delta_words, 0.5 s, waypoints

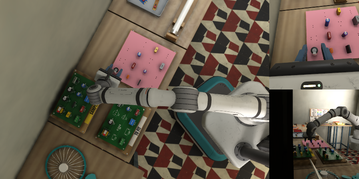R -95 1362 223, 32 73 61, 89 0 -46, 41. Camera 1430, 0 100 9, 100 0 0

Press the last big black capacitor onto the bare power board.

R left 1 down 30
